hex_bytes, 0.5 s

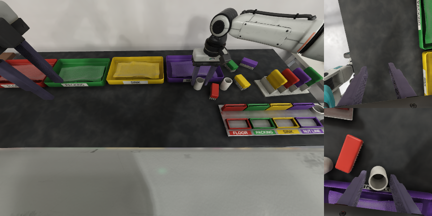R 188 427 398, 0 100 0, -100 0 -1, 55. L -311 244 210, 0 100 0, -1 0 100, 50. Base. Head 0 60. Camera 466, 0 87 50, 100 0 0

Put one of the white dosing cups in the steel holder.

800800800800800800BB38008008008008008009C8800800800800800
